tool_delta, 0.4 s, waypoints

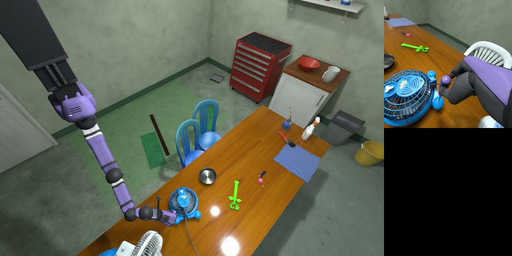R -120 1250 343, 16 90 40, 90 4 -43, 1, tips 18 31 121, 16 63 122, 7 32 70, -8 28 65, -17 31 56. Base. Camera 2238, 0 76 65, 100 0 0

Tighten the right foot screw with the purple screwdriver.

R496500505500500500499t502537479i508460481m500499500r500500499l500500501
